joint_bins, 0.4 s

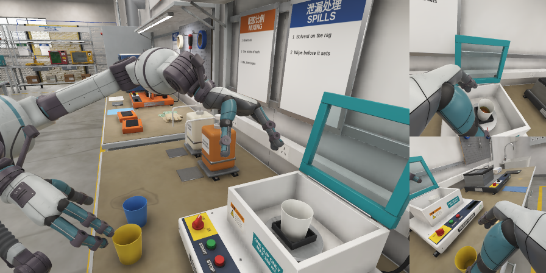R joints 135 38 -87 130 -135 82 -42, 699 57 166, 31 59 -74, 89 -46 0, 119, tips 22 -14 152, 30 128 154, 6 130 155. L joints -22 134 68 83 73 -54 105, 999 279 304, 45 -46 -76, -71 -71 1, 119, tips 21 14 152, 30 -128 154, 5 -130 155. Torso joints 245. Camera 1091 -210 521, -37 85 -37, 92 40 0

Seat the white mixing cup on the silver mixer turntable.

done
